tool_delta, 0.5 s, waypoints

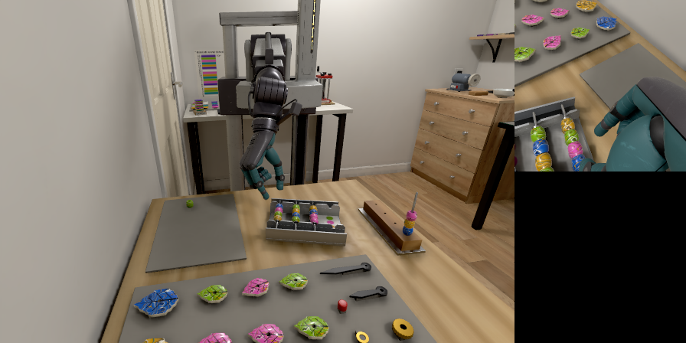R 29 292 560, 39 91 -15, -77 24 -59, 12, tips 15 26 122, 16 69 123, 6 36 86, -8 32 78, -18 32 70. Camera 372, -1 40 92, 100 2 0

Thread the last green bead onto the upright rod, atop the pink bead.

R350613441485507477499t500500500i500500500m500499499r500500500l500500500
